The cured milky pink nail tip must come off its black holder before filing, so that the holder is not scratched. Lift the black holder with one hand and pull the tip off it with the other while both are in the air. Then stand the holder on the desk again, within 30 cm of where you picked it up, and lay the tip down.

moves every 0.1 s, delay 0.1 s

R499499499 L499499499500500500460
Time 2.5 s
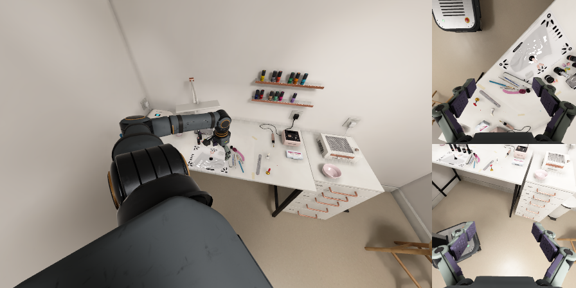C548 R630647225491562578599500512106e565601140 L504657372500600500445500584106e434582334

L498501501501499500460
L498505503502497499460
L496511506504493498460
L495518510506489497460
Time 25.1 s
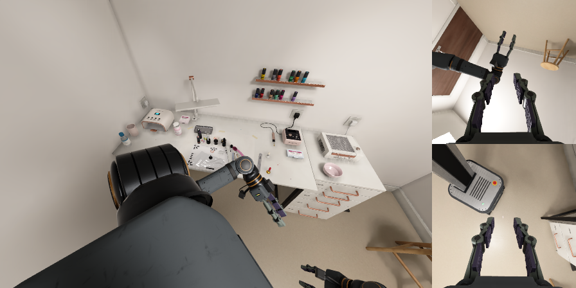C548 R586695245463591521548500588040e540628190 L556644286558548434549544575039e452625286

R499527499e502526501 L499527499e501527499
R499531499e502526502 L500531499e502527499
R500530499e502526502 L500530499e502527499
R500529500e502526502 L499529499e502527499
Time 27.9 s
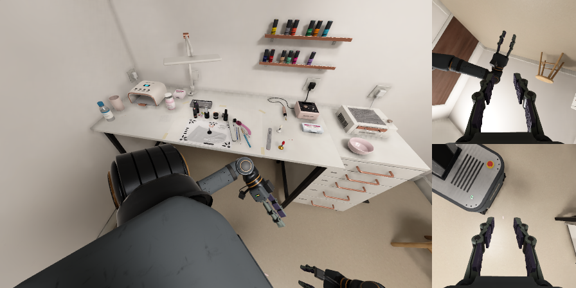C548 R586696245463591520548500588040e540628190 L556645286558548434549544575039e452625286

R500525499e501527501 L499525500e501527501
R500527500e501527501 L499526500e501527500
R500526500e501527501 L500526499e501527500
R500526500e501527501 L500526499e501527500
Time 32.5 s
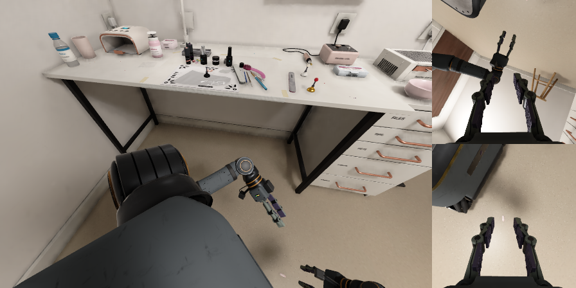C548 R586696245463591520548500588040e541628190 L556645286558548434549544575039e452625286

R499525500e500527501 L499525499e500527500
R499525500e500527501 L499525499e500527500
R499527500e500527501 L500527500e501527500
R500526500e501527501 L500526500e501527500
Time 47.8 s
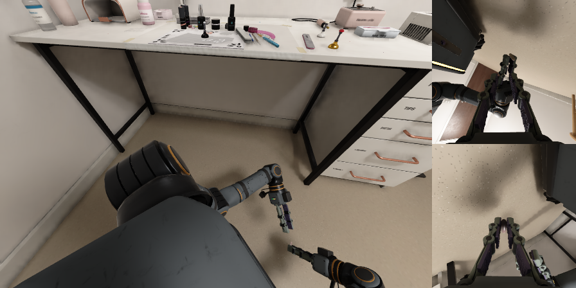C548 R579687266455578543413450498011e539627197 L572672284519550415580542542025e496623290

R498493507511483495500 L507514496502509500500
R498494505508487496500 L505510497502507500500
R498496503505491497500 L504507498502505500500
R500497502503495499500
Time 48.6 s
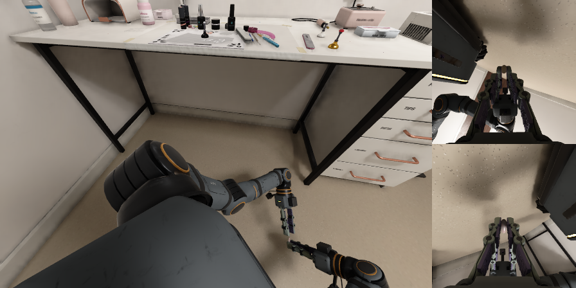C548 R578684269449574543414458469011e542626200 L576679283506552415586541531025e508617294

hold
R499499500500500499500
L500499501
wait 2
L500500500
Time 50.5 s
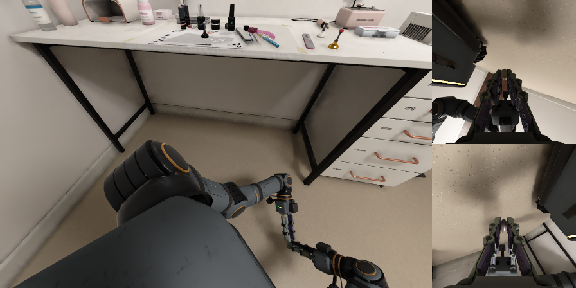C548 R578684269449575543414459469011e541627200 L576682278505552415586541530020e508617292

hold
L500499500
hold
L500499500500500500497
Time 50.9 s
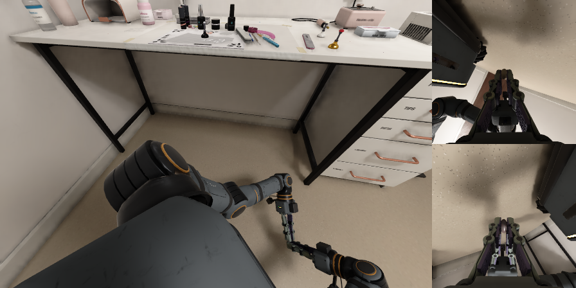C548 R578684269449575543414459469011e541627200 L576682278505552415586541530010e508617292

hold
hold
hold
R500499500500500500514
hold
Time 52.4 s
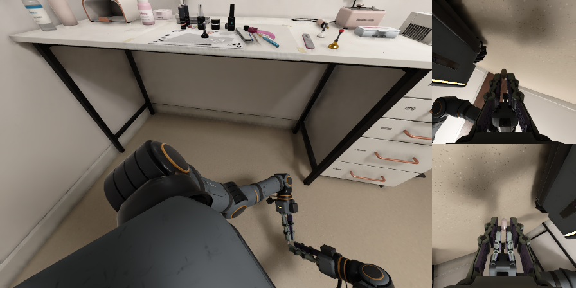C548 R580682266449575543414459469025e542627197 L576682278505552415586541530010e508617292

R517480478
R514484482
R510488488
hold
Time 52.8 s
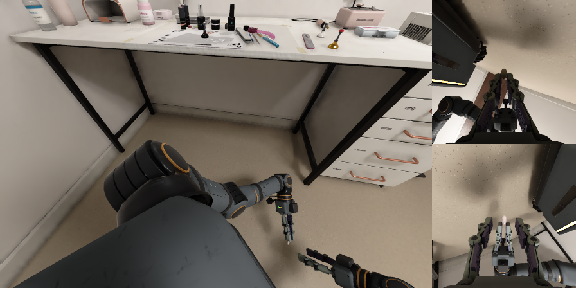C548 R585676260449575543414459470047e546627191 L576682278505552415586541530010e508617292

hold
hold
hold
R500499499
R500496499 L500496500e500497500
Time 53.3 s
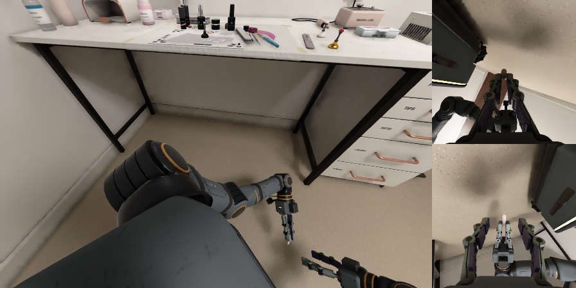C548 R587674258449575543414459469059e548626190 L576682278505552415586541530010e508617292

R500493500e501493500 L500493500e500493500
R500488500e501488501 L500488500e500488500
R500484500e501484501 L500484500e500484501
R500480500e501480501 L500480500e500480501
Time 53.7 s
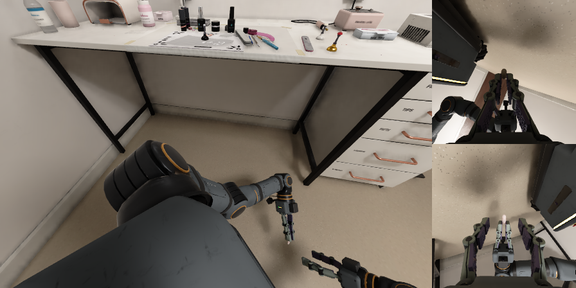C548 R587674258449575543414459469059e548626190 L576682278505552415586541530010e508617292

R499476500e501477501 L499476500e500477500
R499473500e501474501 L499472500e499475499
R499469500e501473500 L499469500e498475499
R500468500e501473500 L500468500e498475498
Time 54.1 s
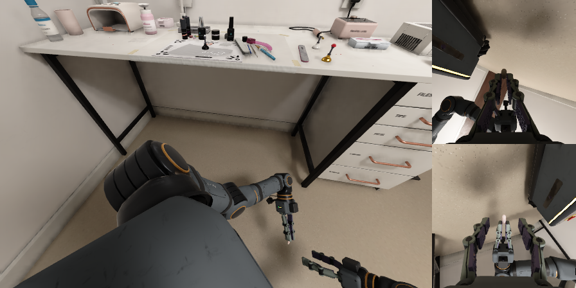C548 R587673258449575543414459469059e548628190 L576681278505552415586541530010e508618291

R500469500e501474500 L500469500e499475499
R500472500e501474500 L500472500e500475500
R500475500e501474501 L499475500e501474501
R499475500e501474501 L499475500e501473501
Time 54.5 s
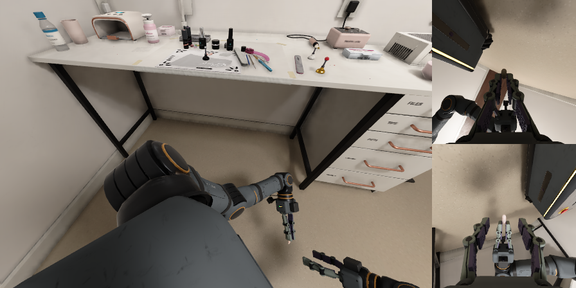C548 R587672258449575543414459469059e548628190 L576680278505552415586541530010e507619291

R499474500e501473501 L500474500e501473501
R499472500e501473500 L500472500e500473500
R500473499e501473500 L500473500e501473500
R500473499e501473500 L499472499e500474500
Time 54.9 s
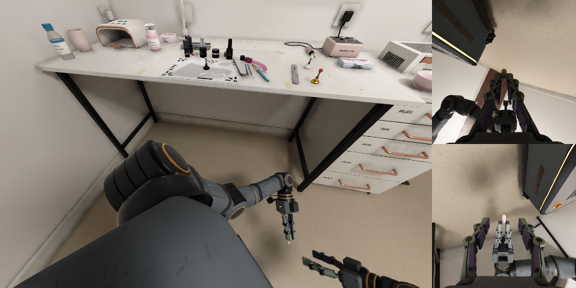C548 R587672258449575543414459469059e547628190 L576680278505552415586541530010e507619291

R500474499e501473501 L499473499e500473500
R499472500e501473501 L500472500e500473500
R499472500e501473501 L500472500e501473500
R499472500e501473501 L500473500e501473501
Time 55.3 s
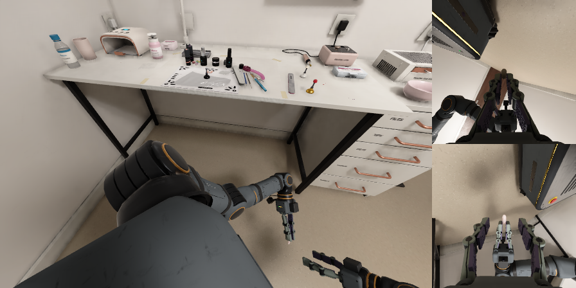C548 R587672258449575543414459469059e547628189 L576680278505552415586541530010e507619291

R500473500e501473501 L499473500e501473501
R500474500e501473501 L499474500e501473501
R500474500e501473501 L500473500e501473501
R500474500e501473501 L500474500e501473501
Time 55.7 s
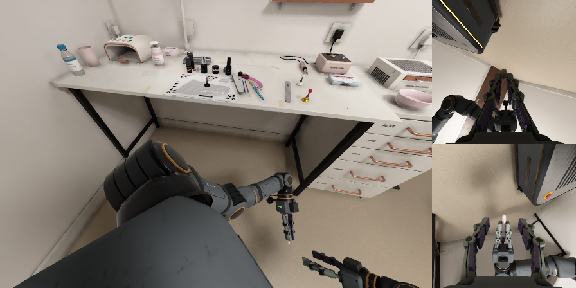C548 R587672258449575543414459469059e547628189 L575680278505552415586541530010e507619291

R500473500e501473501 L500473500e501473501
R499473500e501473501 L499474500e501473501
R499472500e501473501 L499472500e500474500
R499472500e501473501 L499472500e500474500
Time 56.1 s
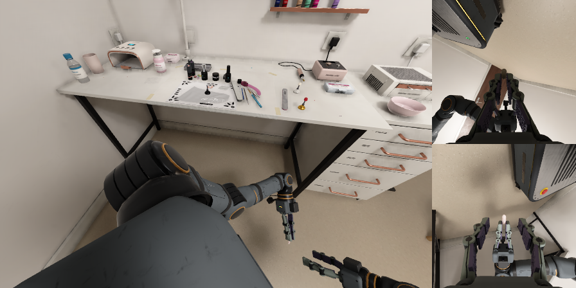C548 R587672258449575543414459469059e547628190 L576680278505552415586541530010e507619291

R500473500e501473501 L499472499e500474500
R500474500e501473501 L500474499e501473501
R500473500e501473501 L500473499e501473500
R499473499e501473501 L500473500e501473501
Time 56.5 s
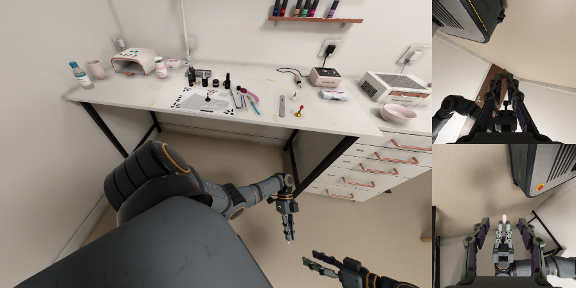C548 R587672258449575543414459469059e547628190 L575680278505552415586541530010e507619291

R499472499e501473501 L499472500e500473500
R499472499e501473501 L499472500e500473501
R500474500e501473501 L499473500e501473501
R500474500e501473501 L500474500e501473501
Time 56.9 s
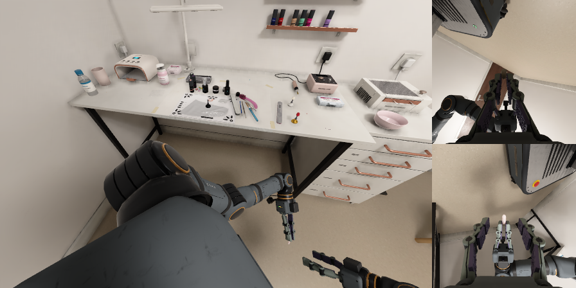C548 R587672257449575543414459469059e547628189 L575680278505552415586541530010e507619291

R499475500e501474501 L500474500e501473501
R499473500e501474501 L500473500e501474501
R499474500e501474501 L499474500e501474501
R499474500e501474501 L499474500e501474501
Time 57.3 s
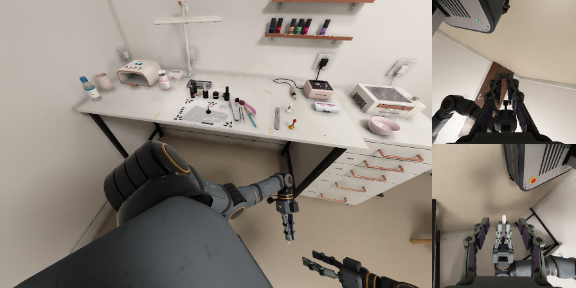C548 R587672258449575543414459469059e547628189 L576680278505552415586541530010e507619291

R500474500e502474501 L499474500e501474501
R500473500e502474501 L499473500e501474501
R500473500e502474501 L499474500e501473501
R499474499e501474501 L499474499e501473501
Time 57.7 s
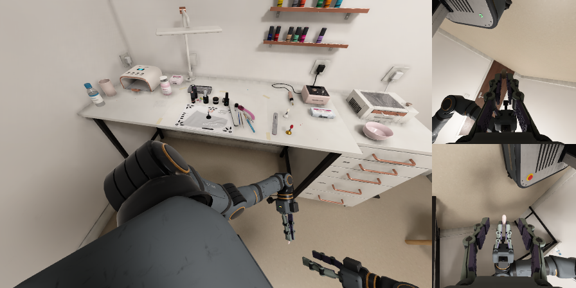C548 R587672258449575543414459469059e547628189 L575680278505552415586541530010e507619291

R499476499e501473501 L499476499e502472502
R499480499e501473501 L500479500e504471503
R499484500e501478502 L500483500e504476503
R499488500e501485502 L499487500e502483502
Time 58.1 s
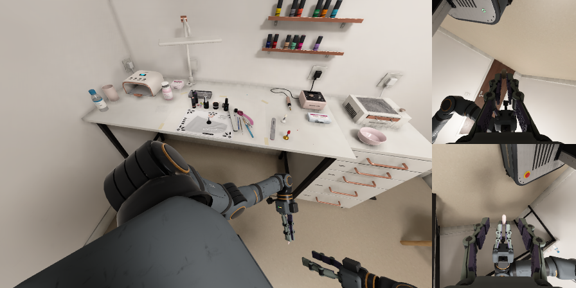C548 R587673257449575543414459469059e547628189 L576682278505552415586541530010e508618291

R499491500e501491501 L499492500e501491501
R500495500
R500497500
hold
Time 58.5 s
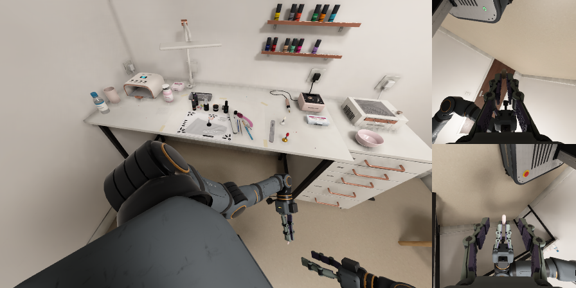C548 R587674257449575543414459469059e547627190 L575682278505552415586541530010e508617292

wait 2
R499497500 L499497499
R499493500e501494501 L499493499e500494500
R499486500e501486501 L499486499e500487500
R499478500e501479501 L499477500e500479500
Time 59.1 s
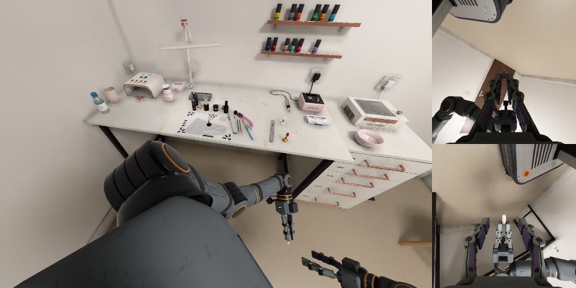C548 R587674258449575543414459469059e547627190 L575682278505552415586541530010e508617291

R499471499e501475501 L499470500e499476499
R499468499e501473500 L499467500e498475498
R499469499e502473501 L499469499e499474499
R499471500e502473501 L499471499e500473500
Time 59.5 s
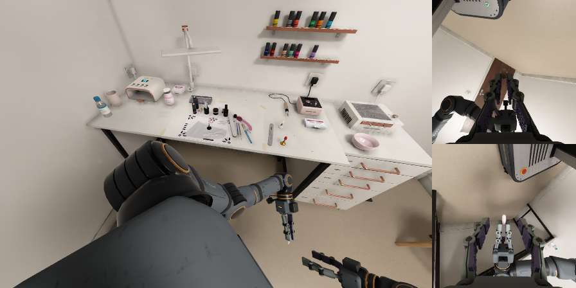C548 R587673257449575543414459469059e547627189 L575681278505552415586541530010e507618291

R499472500e502473502 L499473500e501473501
R500473500e502473501 L499473500e501473501
R500473500e502473501 L499473500e501473501
R499473500e502473501 L500473500e501473501
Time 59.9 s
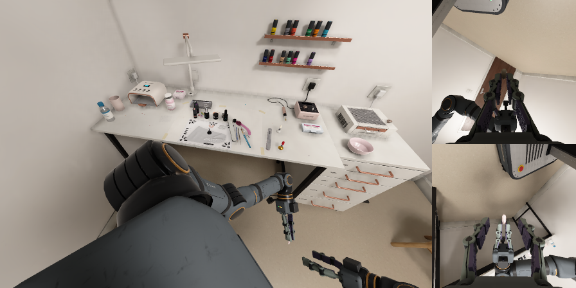C548 R587672258449575543414459469059e547627189 L575680278505552415586541530010e507618291

R499473500e501474501 L500473500e501473501
R499474500e501474501 L500474500e502473501
R499474499e502474501 L499473500e501474501
R499474499e502474501 L499474499e501474501
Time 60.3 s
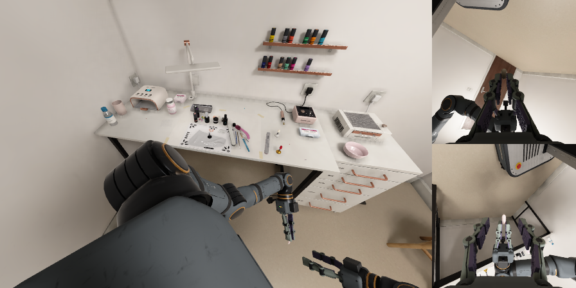C548 R587672258449575543414459469059e547627189 L575680278505552415586541530010e507618291

R499477499e502474501 L499477499e502473502
R499483500e502477502 L499484499e504474504
Re502485502 L499491500e504482504
hold
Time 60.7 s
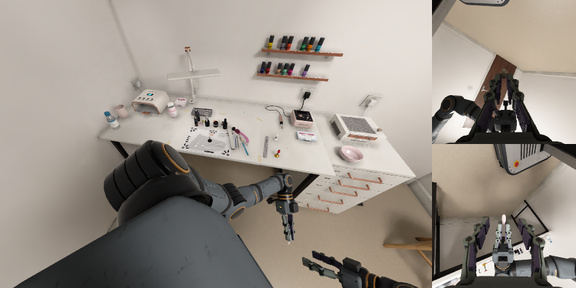C548 R587673257449575543414459469059e547626189 L576681278505552415586541530010e507616291

hold
hold
hold
hold
L498498502501497500500
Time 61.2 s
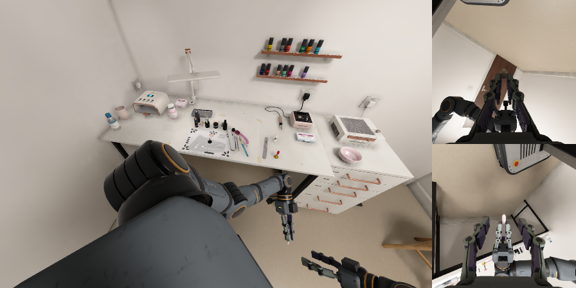C548 R587674258449575543414459469059e547627190 L575682278505552415586541530010e508617291

L498498506502494501500
L496498512504490501500
L494497516506486502500
L492496519507482502500
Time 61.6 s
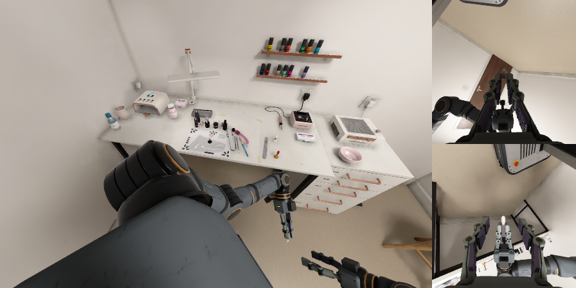C548 R587674258449575543414459469059e547627189 L575682280511555417583541538010e504619290

L490495521508480501500
L489494522508478501500
L489493522508478500500
L488493522508478501500
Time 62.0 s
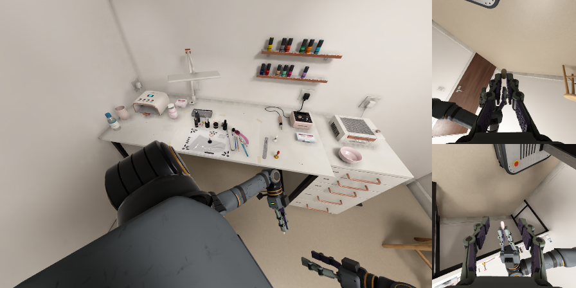C548 R587674258449575543414459469059e547627189 L572681288528563427571538560010e491625287

L488493522508478500500
L488492522508478500500
L488492522508478500500
L487491522508477500500
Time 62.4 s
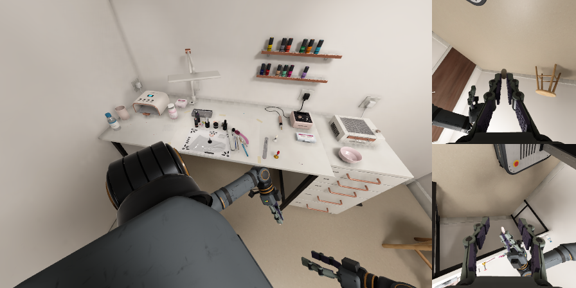C548 R587674258449575543414459469059e547627189 L568678295544569443553531579010e477628283

L486491522508477500500
L485491522508477500500
L484491522508478500500
L483490523508478500500
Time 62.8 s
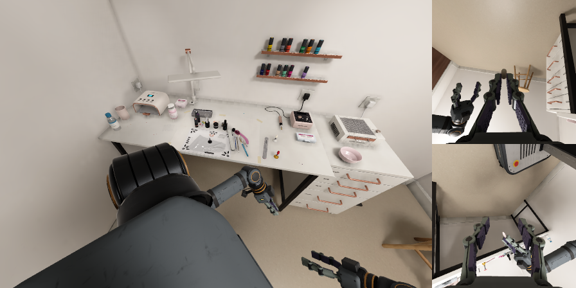C548 R587674258449575543414459469059e547627190 L564676303557574464529523593010e465628280

L482490523508478500500
L480489524508477499500
L479489524508477499500
L478488524508477499500
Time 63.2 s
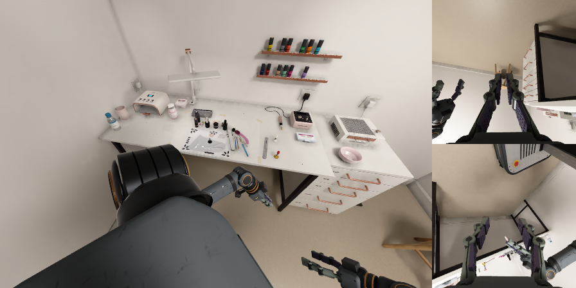C548 R587674258449575543414459469059e547627190 L558672311563576486504514599010e453626277

L477488524508477499500
L476487524508477499500
L474486524508478498500
L473486524508478498500
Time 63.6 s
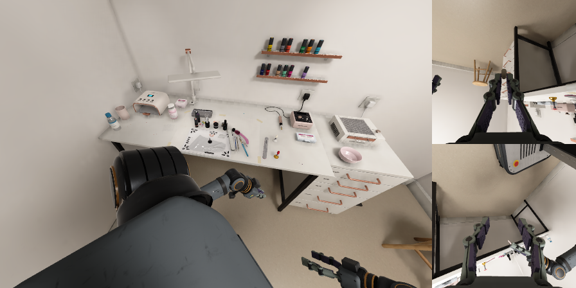C548 R587674258449575543414459469059e548627190 L550668319565576510478506597010e443623275

L471486524508477498500
L470486525509477497500
L470486525509477497500
L469486525509477497500
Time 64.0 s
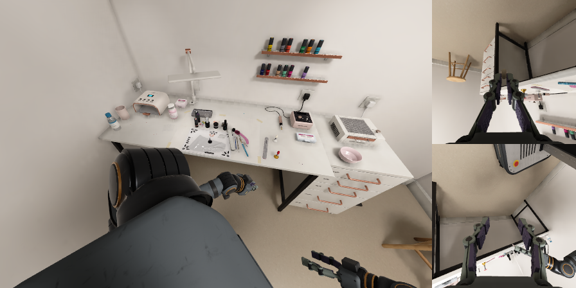C548 R587674258449575543414459469059e548627190 L542664326562572530457499590010e434619273

L469486526509477497500
L468487527509477496500
L468488528510478496500
L468489529511478495500
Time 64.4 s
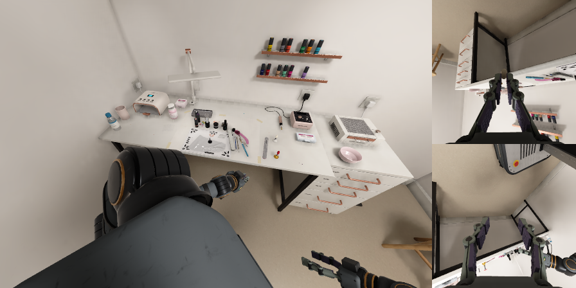C548 R587674258449575543414459469059e548627190 L531659336553565554433493574010e428614272

L468490530511478495500
L469492532511478494500
L470493533512478494500
L471494535512479493500
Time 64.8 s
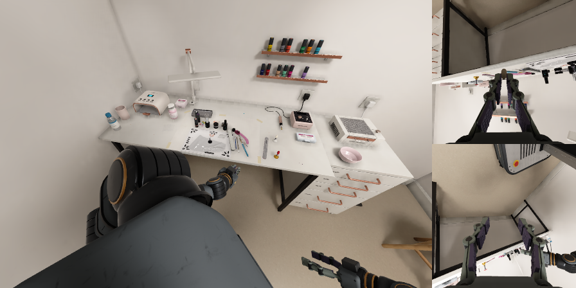C548 R587674258449575543414459469059e548627190 L521656346542554573417491555010e424611273

L471494537513479493500
L472495539514480493500
L473497541514480492500
L474498544515481492500
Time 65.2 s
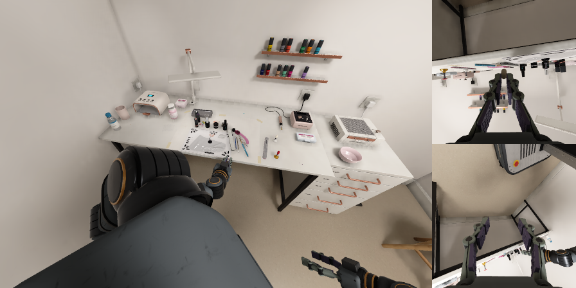C548 R587674258449575543414459469059e548627190 L512654359528540587406492533010e424611277

L475498547515481492500
L476500547514482493500
L479503545512484494500
L485511536508489496500
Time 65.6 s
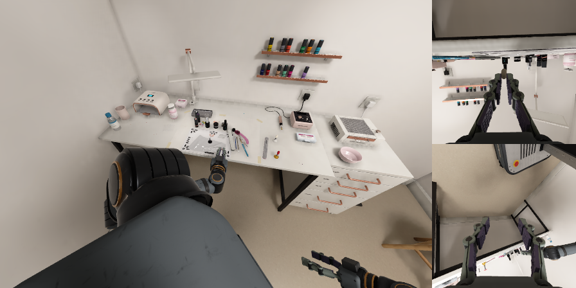C548 R587674258449575543414459469059e548627190 L504654374512523596401498513010e428614284

L491519527505493498500
L496521516
L498519508
L499513503
